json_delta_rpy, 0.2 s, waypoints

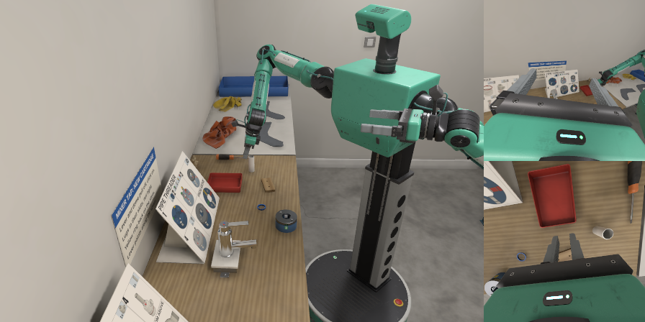R 339 -495 1021, 18 -21 -96, -66 -75 4, 22. L 482 241 1491, 42 -91 -7, -91 -41 -7, 110. Base. Camera 1274 736 1899, -51 -69 -51, -79 61 -4

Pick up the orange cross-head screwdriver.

{"right": {"position": {"x": -20.8, "y": -26.7, "z": 17.2}, "rotation": {"roll": -0.7, "pitch": -0.5, "yaw": 1.4}}, "left": {"position": {"x": 0.2, "y": 0.9, "z": -0.1}}, "base": {"forward": 0.0, "left": -0.5, "turn_left": 0.0}}
